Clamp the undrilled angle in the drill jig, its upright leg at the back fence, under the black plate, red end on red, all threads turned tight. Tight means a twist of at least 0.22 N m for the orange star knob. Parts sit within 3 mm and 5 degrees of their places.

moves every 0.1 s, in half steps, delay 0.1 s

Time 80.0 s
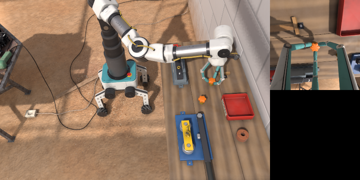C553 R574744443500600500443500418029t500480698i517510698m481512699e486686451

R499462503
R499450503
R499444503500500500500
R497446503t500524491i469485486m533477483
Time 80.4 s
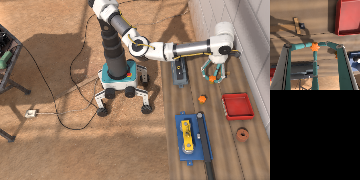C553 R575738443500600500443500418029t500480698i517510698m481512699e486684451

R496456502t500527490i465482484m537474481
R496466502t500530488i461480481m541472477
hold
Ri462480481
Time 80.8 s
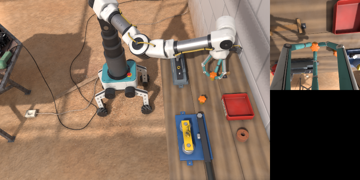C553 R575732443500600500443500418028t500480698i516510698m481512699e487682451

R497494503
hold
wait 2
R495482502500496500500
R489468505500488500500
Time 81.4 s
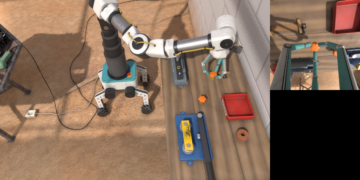C553 R575732443500600500444500417028t500480698i516510698m481512699e487681451

R467454511500464500500
R447450518500438500500e458478471
R424456522500410500500
R412468525500390500500
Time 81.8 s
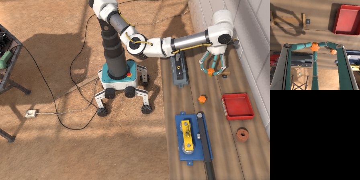C553 R569725445500600499463500407028t500480698i516510698m481512699e484679448

R409480526501380502500
R410488528501374502500
R411494527501374502500
R411496527501374502500
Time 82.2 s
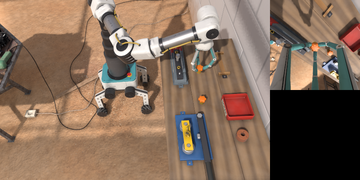C553 R553722449501600499538499408028t500480697i516510698m481512699e467675439

R411498527501378502500
R411502527501386502500
R419510526501404502500
R429516524501426502500i462481482m541472477
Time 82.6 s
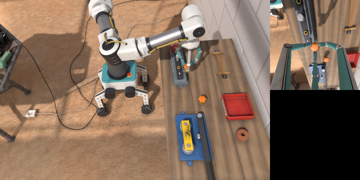C553 R541723452501600499584499445028t500480697i516510698m481512699e457671435

R453520517501454502500
R474520510503476501500
R489514505
hold
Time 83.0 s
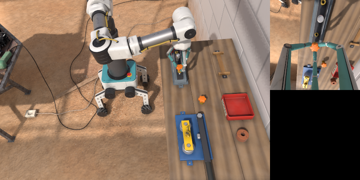C553 R533727455500600500595500470028t500480697i515511698m480511699e447666433

hold
hold
R498498501t499529489i464480482
R500500500
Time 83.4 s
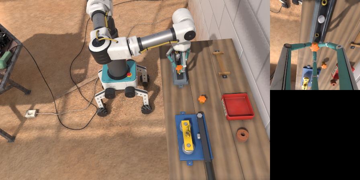C553 R533727455500600501595500470028t500480698i515511698m479511699e447666433

R500504500
R500504500t499529489i465480482m543474476
R500504500
R498502501
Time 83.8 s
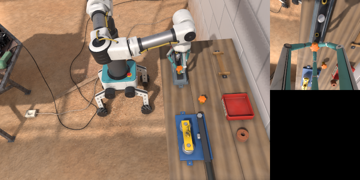C553 R533728454500600501595500470028t500480698i515511698m480511699e447666433

R499504503
R497504503
R497504503
R497506503t499529489i466479483m543474476
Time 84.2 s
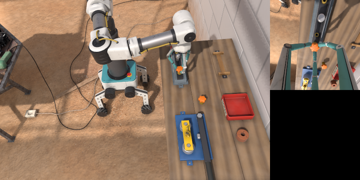C553 R533729454500600501595500470028t500480698i515511698m480511699e447666433

R499496503
hold
hold
hold
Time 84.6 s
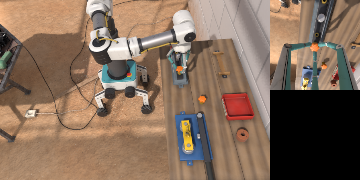C553 R533729454500600500595500470028t500480698i515510698m480511699e447666433

Rt499529489i466480483m544474475
hold
R496498502t499529489m545472474
R496500502t499529489i466481484m543472475
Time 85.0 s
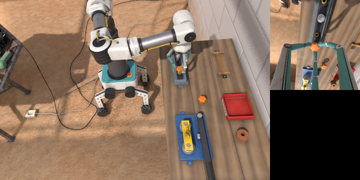C553 R533729454500600501595500470028t500480698i516509698m481512698e447666433

hold
R498502501
R497502499t499530489i464482483m540472477
R497504499
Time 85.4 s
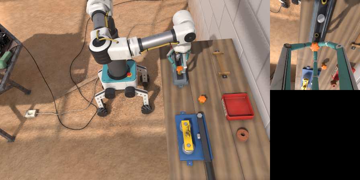C553 R533729455500600501595500470028t500480698i517509698m483513698e447666433

hold
R497502499
Rt499530489i464483483m540471477
R498502501
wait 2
R498500501t499530489i464484484m539470477
hold
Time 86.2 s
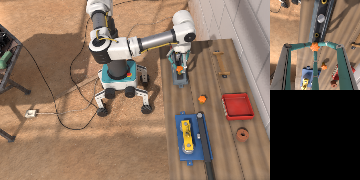C553 R533729455500600501595500470028t500480698i517509698m482512698e447666433

R498498501
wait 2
R498500501t499530489i464485484m539469477
hold
R499502503
R498502501
R496498500
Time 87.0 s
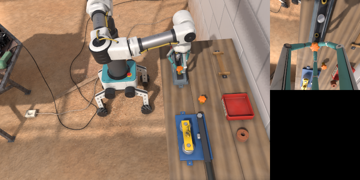C553 R533730455500600500595500470028t500480698i517509698m482512698e447666433

R498498501
hold
R498500501
R499502503
hold
R496502502t499530489i464486484m538469477
R497500503
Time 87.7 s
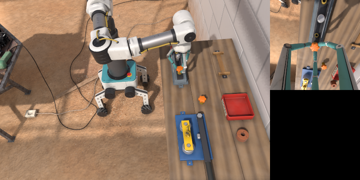C553 R533730455500600500595500470028t500480698i517510698m482512698e447666433

hold
R497496503
R499496503
R500496500
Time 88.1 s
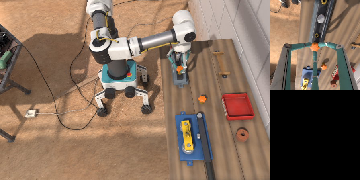C553 R533729455500600500595500470028t500480698i516511698m481511698e447666433

R500494500
Rt499530489i466484484
hold
R499498503
R499500503
R499502503
R499504503t499530489i467484485m540470477
hold
R500504500
R501502497t499530489i468484485
